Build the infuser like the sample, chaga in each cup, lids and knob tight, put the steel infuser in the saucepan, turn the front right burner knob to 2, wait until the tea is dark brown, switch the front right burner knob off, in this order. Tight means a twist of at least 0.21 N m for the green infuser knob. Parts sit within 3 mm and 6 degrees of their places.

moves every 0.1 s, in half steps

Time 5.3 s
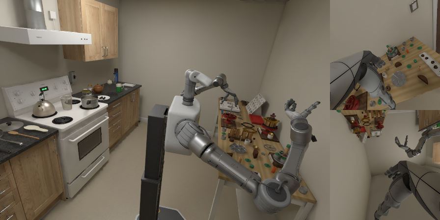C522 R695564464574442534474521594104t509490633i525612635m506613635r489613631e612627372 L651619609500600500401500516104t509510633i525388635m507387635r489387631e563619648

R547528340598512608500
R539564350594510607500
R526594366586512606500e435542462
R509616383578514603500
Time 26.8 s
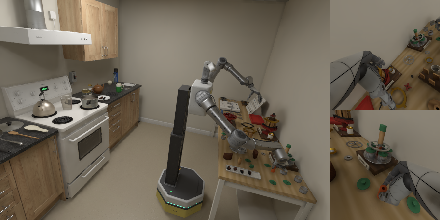C522 R745719538491594534597500525009t515531634i517564636m507548574r490544565e641650518 L754633702500600500416500554104t509510633i525388635m507387635r489387631e663549761

R471456544t501515496m500500497r500501497
R455448569t501515496m500500497r500501497
R444446589t501515496m500500497r500501497
R439450599t501515496m500500497
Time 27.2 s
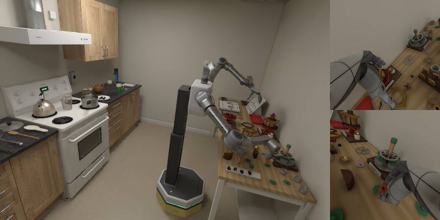C522 R736709555492594533597500525009t515531634i517564636m507548571r489545562e632648510 L753633702500600500416500554104t509510633i525388635m507387635r489387631e663549761

R440452602t501515496m500500497r499501498
R440452602t501515496m500501498r499502499
R441450600t501515496
R441452598t501515496
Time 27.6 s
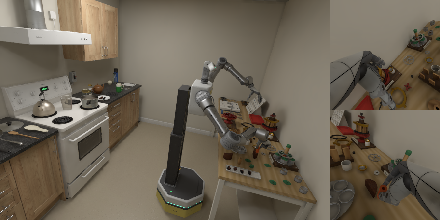C522 R723698577492594533597499525010t515531634i517564636m507549568r489547560e626650508 L754633702500600500416500554104t509510633i525388635m507387635r489387631e664549761

R439452601t501515496
R439452601t501515496
R441452600t501515496
R441454598t501515496
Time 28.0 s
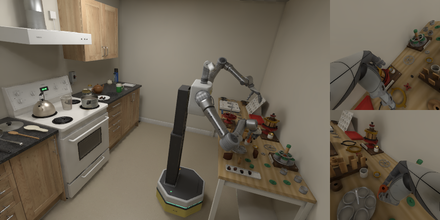C522 R712689596492594533597499525010t515531634i517564636m507549568r488547560e627655512 L754633702500600500416500554104t509510633i525388635m507387635r489387631e664549761

R443458593t501515496
R453472576t500515496
R467488553t500515496
R482496526t500515496
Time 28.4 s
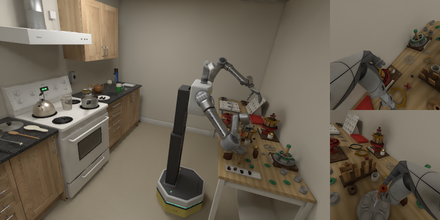C522 R702683613492594533597500525010t515531634i517564636m507549568r488547560e632660519 L754633702500600500416500554104t509510633i525388635m507387635r489387631e664549761

R491498507t500515496
Rt500515496
Rt500515496
R498500499502500499500t500515496
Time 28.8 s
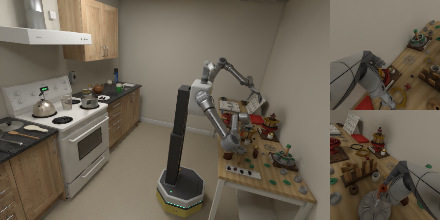C522 R701683613492594533597500525010t515531634i517564636m507549568r488547560e632661519 L754633702500600500416500554104t509510633i525388635m507387635r489387631e664549761

Rt500515496
R500500500t500515496
R504502501502500499500t500515496
R504504501t500515496
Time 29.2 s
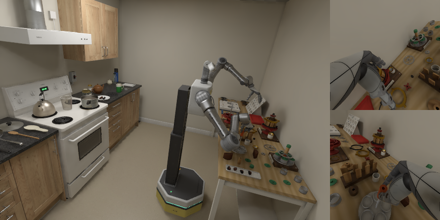C522 R702684614492593535597499525010t515531634i517564636m507549568r488547560e632661520 L754633702500600500416500554104t509510633i525388635m507387635r489387631e664549761

R500506500t500515496
R498510499t500515496
R498510499t500515496
R498508499t500515496
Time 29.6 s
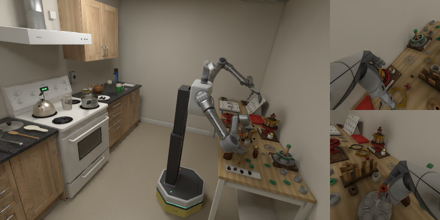C522 R703686614492593535597499525010t515531634i517564636m507549568r488547560e631662520 L754633702500600500416500554104t509510633i525388635m507387635r489387631e664549761

Rt500515496
Rt500515496
Rt500515496
Rt500515496
Rt500515496
Rt500515496
Rt500515496
R499498498t500515496
Rt500515496
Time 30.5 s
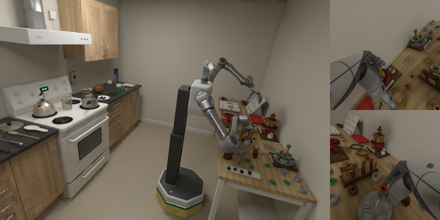C522 R703686614492593535597499525010t515531634i517564636m507549568r488547560e631663520 L754633702500600500416500554104t509510633i525388635m507387635r489387631e664549761

Rt500515496
Rt499515496
R496500499t499515496
R496518499t499515496
R498540501499502498500t499515496
R498556501t499515496e480524510
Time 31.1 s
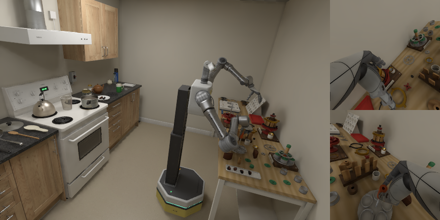C522 R703689614492593535597499525010t515531634i517564636m507549568r488547560e629665521 L754633702500600500416500554104t509510633i525388635m507387635r489387631e664549761

R498564499t499515496
R498566499t499515496
R498568499t499515496
R498568499t499515496
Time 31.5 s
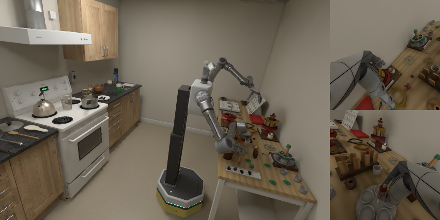C522 R703705614492594535597499525010t515531634i517564635m507549568r488547560e624671524 L754633702500600500416500554104t509510633i525388635m507387635r489387631e664549761

R498568499t499515496
R498558499t499515496
R498542499t499515496
R498524499t499515496
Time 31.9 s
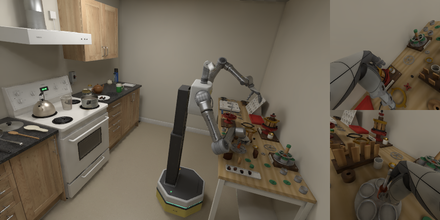C522 R703718614492594535597499525010t515531634i517564636m507549568r488547560e619676527 L754633702500600500416500554104t509510633i525388635m507387635r489387631e664549761

Rt499515496
Rt499515496
Rt499515496
Rt499513497i502487496
Rt499505499i501495499
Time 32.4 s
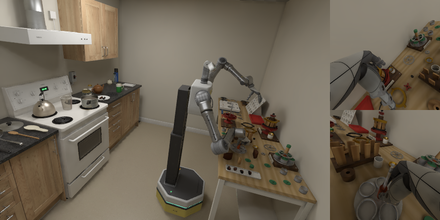C522 R703719614493594535597499524010t515530634i517564636m507549568r488547560e619677527 L754633702500600500416500554104t509510633i525388635m507387635r489387631e664549761

R498496499t500499500i500501500
hold
hold
Rt500499500i500501500
Rt500498500i500502500
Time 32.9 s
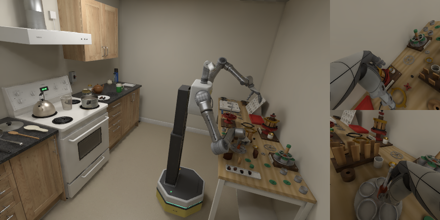C522 R703719614493594535597499524013t515529634i517566636m507549568r488547560e619677527 L754633702500600500416500554104t509510633i525388635m507387635r489387631e664549761

Rt499494499i499507499m500500502r500499502
R498494499t499492500i499511500m500498504r501497506
R498470499t499493500i500511500m500497506r501497507
R497440497t499497500m499500505r500498507
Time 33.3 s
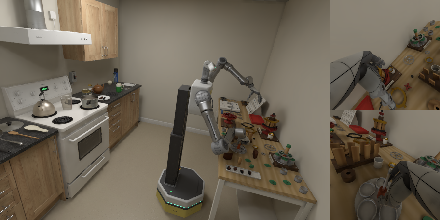C522 R703717614493594535597498524025t514521634i516577636m507547572r489544566e619676527 L754633702500600500416500554104t509510633i525388635m507387635r489387631e664549761

R490420478i500503500m499500507r500499505
R482412453t500501500r500500503e504440443
R472436423494500500500t500501500m500500504
R463472400487502499500r500500501
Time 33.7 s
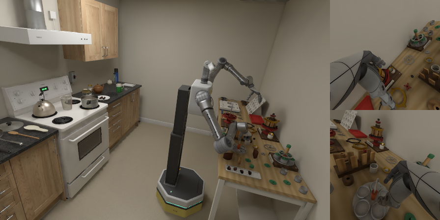C522 R700701604494594533597498524026t514521634i516580636m506546579r489543571e619665516 L754633702500600500416500554104t509510633i525388635m507387635r489387631e664549761

R460502391487502498500
R460520389487502498500
R460528391485502498500
R460528391485502498500
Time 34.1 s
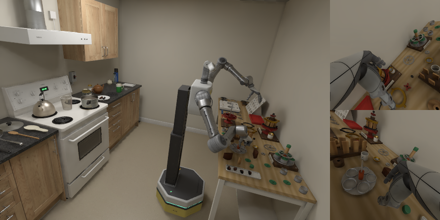C522 R691704580496597523597499522026t514521634i516580636m507547580r489543571e602655504 L753633702500600500416500554104t509510633i525388635m507387635r489387631e664549761

R460528391485502498500
R462528390485502498500e435446469
R463530392485502498500e440446473
R461530393484504496500e445448480
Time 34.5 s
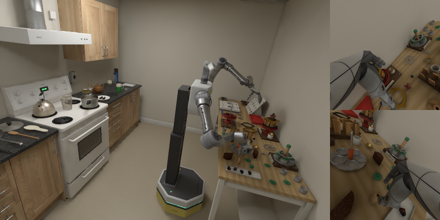C522 R684710555498599512598500521026t514521634i516580636m507547580r489543571e587643497 L754633702500600500416500554104t509510633i525388635m507387635r489387631e664549761

R462530395484504496500e446456486
R463530398485502498500e454466492
R471530419487502499500e468480497
R480530445
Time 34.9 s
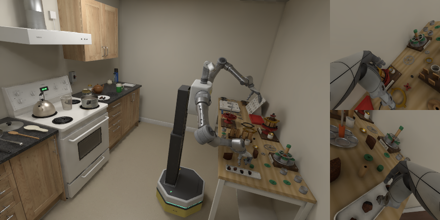C522 R676717534500600502598500519026t514521634i516580636m507547580r489543571e576635495 L753633702500600500416500554104t509510633i525388635m507387635r489387631e664549761

R488520472496502499500
R493508491
hold
hold
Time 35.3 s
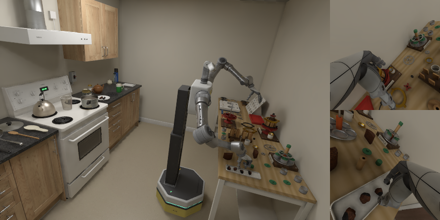C522 R675720530500600500598500518026t514521634i516580636m507547580r489543571e574635495 L754633702500600500416500554104t509510633i525388635m507387635r489387631e664549761

hold
hold
R501498502
R501498504
hold
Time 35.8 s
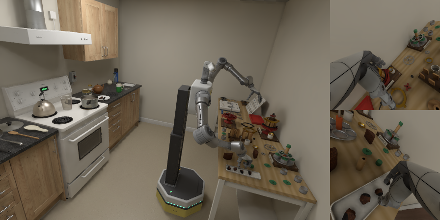C522 R675720530500600500598500518026t514521634i516580636m507547580r489543571e575636495 L754633702500600500416500554104t509510633i525388635m507387635r489387631e664549761

hold
hold
Rt500502501i500497500
Rt500503500i500496499
Rt500501500i500499500
Rt500501500i500499500
hold
Ri500499500
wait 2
R501516498t501503500i500497500
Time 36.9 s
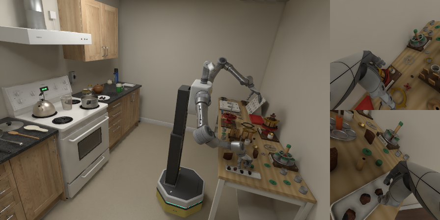C522 R675720530500600500598500518022t514524634i517578635m507547580r489543571e575636495 L754633702500600500416500554104t509510633i525388635m507387635r489387631e664549761

R505534495500498500500t501505500i500495500
R503534495t501505500i500495500
R499526498t501505500i500495500
R498514501t501504500i500495500
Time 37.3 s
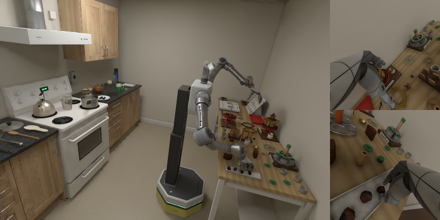C522 R676726529500600500598500519015t515529634i517573636m507547580r489543571e576640496 L754633702500600500416500554104t509510633i525388635m507387635r489387631e664549761

Rt501504500i500495500
Rt501504500i500494500
Rt500502499i500496499
Rt500504498i500495498m500500498r500501497
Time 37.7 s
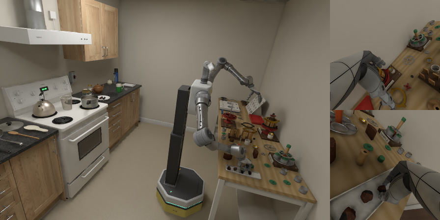C522 R676727529500600500598500519011t515531635i517569636m507547580r489543571e576641497 L753633702500600500416500554104t509510633i525388635m507387635r489387631e664549761

Rt501507498i501493498m500500497r500500497
Rt501507499i501494499m500500496r500500497
Rm500500497r500500497
hold
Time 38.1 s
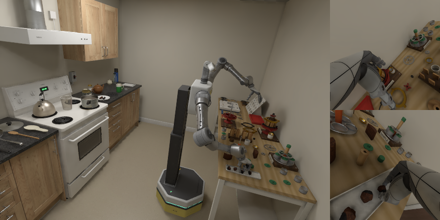C522 R676727529500600500598500519010t515532634i517568636m507547576r489544568e576641497 L754633702500600500416500554104t509510633i525388635m507387635r489387631e664549761

Rt500506499m500500498r500501498
R498492501
R501484502500502500500
R506466500500508500500
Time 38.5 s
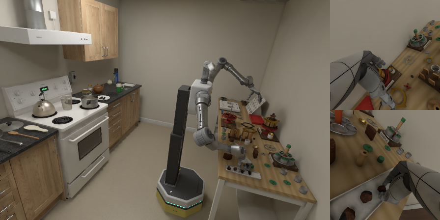C522 R676726529500600500598500518010t515532635i517568636m507547574r489545565e576640496 L754633702500600500416500554104t509510633i525388635m507387635r489387631e664549761

R516452499500516500500
R537456498500532500500
R557470496500550500500
R567484495500556500500
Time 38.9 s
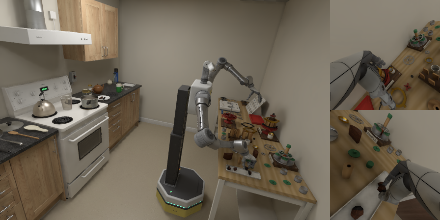C522 R682718528500600500600500500010t515532635i517568636m507547574r489545565e579645498 L753633702500600500416500554104t509510633i525388635m507387635r489387631e664549761

R569494495500558500500e564576534
R571500494498558501500
R570502497498558499500
R570504497498558499500
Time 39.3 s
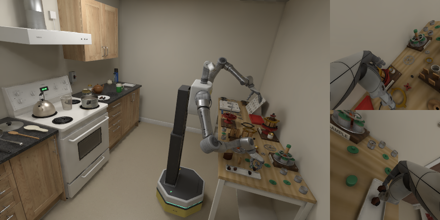C522 R700717527500600501588501453010t515532635i517568636m507547574r489545565e594660506 L754633702500600500416500554104t509510633i525388635m507387635r489387631e664549761

R570506497498558501500
R570508497498558501500
R568512497498556501500e599534561
R555518497498544499500
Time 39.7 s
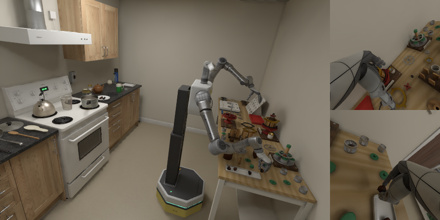C522 R715719526500600501561501421010t515532635i517568636m507547574r489545565e614671519 L754633702500600500416500554104t509510633i525388635m507387635r489387631e664549761

R541522499498532499500
R521516500
R504504501498504501500
hold
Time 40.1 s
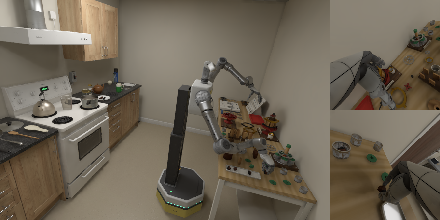C522 R721723526500600500549500413010t515532635i517568636m507547574r489545565e621673524 L754633702500600500416500554104t509510633i525388635m507387635r489387631e664549761

hold
hold
hold
R498500499
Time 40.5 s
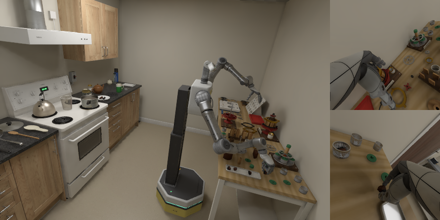C522 R721723526500600500549500413010t515532635i517568636m507547574r489545565e621673524 L754633702500600500416500554104t509510633i525388635m507387635r489387631e664549761

R497500497
hold
hold
hold
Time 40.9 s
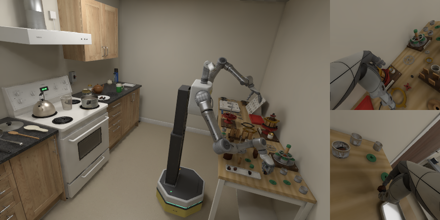C522 R720723525500600500549500413010t515532635i517568636m507547574r489545565e621673524 L754633702500600500416500554104t509510633i525388635m507387635r489387631e664549761

B503500500
B513500501
B525500502
B533499503
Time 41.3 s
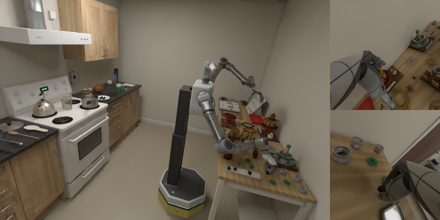C522 R725722524500600500549500413010t515532635i517568636m507547574r489545565e627673523 L757632701500600500416501554104t509510633i525388635m507387635r489387631e669549759

B535499502
B529500502
B517500501
hold
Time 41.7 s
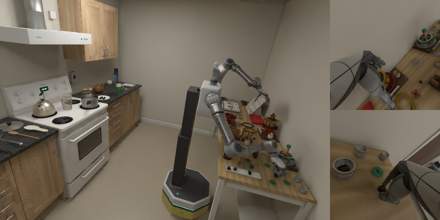C522 R740724521499600500550501413010t515532635i517568636m507547574r489545565e639673520 L772634698499600500416499554104t509510633i525388635m507387635r489387631e679549757

hold
hold
hold
hold
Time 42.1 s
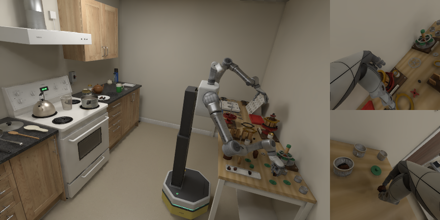C522 R737722522500600500550500413010t515532635i517568636m507547574r489545565e639673520 L768633699500600500416500554104t509510633i525388635m507387635r489387631e679549757

hold
hold
hold
hold
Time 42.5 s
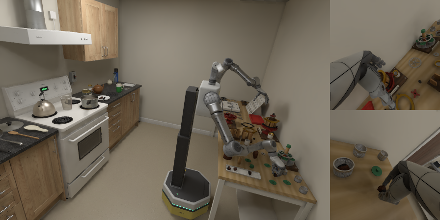C522 R738723521500600500550500413010t515532635i517568636m507547574r489545565e639673520 L770633699500600500416500554104t509510633i525388635m507387635r489387631e679549757

hold
R536494496 L499500498
R577486493
R606478494
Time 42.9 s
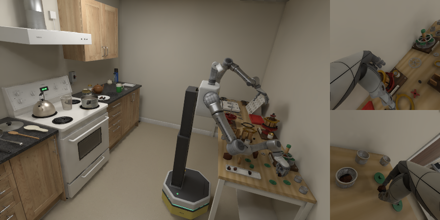C522 R746722521499600500550500413010t515532635i517568636m507547574r489545565e646671522 L770633698500600500416500554104t509510633i525388635m507387635r489387631e679549756

R621476494e615454547
R626472492e622442558
R622474491e620438573
R600486493499502496500e602444578
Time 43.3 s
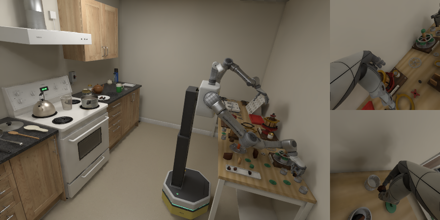C522 R776717519499600501550501413010t515532635i517568636m507547574r489545565e671660535 L770633699500600500416500554104t509510633i525388635m507387635r489387631e679549757

R569496495
R534498497
hold
R495498497
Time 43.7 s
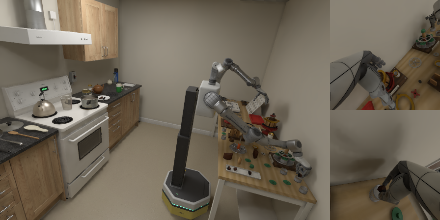C522 R783717518500600500549500413010t515532635i517568636m507547574r489545565e681654543 L770633699500600500416500554104t509510633i525388635m507387635r489387631e679549757

R495498497
R498500499t500504499i500495499
R496508501t500501500i500498500
R496514499t500499500i500501500
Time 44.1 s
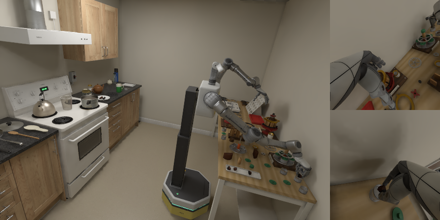C522 R783719518500600500549500413011t515531635i517569636m507547574r489545565e681655544 L770633699500600500416500554104t509510633i525388635m507387635r489387631e679549757

R496510499
Rt500499500i500501500
Ri500501500
Rt500497500i500503500
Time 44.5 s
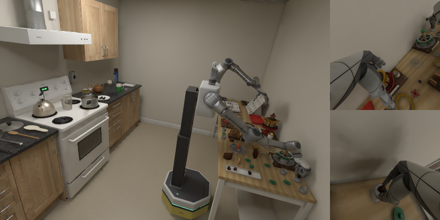C522 R783720518500600500549500413013t515530635i517570636m507547574r489545565e681655545 L770633699500600500416500554104t509510633i525388635m507387635r489387631e679549757

Rt499494499i500507499m500500502r500500502
Rt499494499i499508499r500499504
R496494499i499505500m500500502r500499504
R492490500500498500500t500499500m500500502r500499503
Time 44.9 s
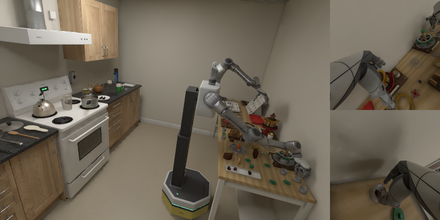C522 R783719518500600500549500413023t514524634i516578636m507547576r489544569e681655544 L770633699500600500416500554104t509510633i525388635m507387635r489387631e679549757

R465488501500492500500m500500502r500500502
R435486505500486500500m500500502
R404488506500478500500m500500502
R385494511502470499500m500500502e381540408
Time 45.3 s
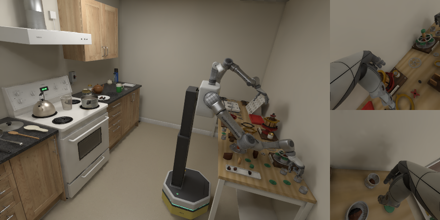C522 R771717519500600499558499418023t514524634i516579636m507547578r489544571e666662531 L770633699500600500416500554104t509510633i525388635m507387635r489387631e679549757

R375498512502466499500m500500502e376528412
R375500514501466502500e378516426
R377502513501466502500e382506435
R377502513502466501500e382494439
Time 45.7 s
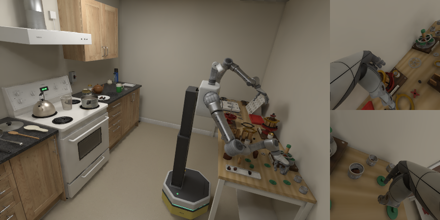C522 R741717522501600499578498438023t514524634i516578636m507547580r489544571e638667513 L770633698500600500416500554104t509510633i525388635m507387635r489387631e679549757

R375502514502468501500e383484445
R375500514502468501500
R375500514501466502500
R375502514501466502500
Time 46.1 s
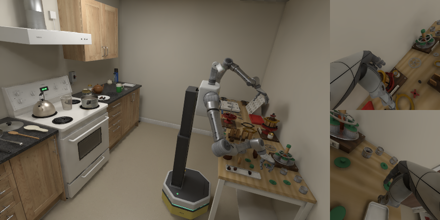C522 R715717525502600499591498458023t514524634i516578636m507547580r489544571e612662502 L770633698500600500416500554104t509510633i525388635m507387635r489387631e679549757

R377504513503466503500e392444463
R385506513502468501500e402438469
R410512510502478501500
R438518507501486502500
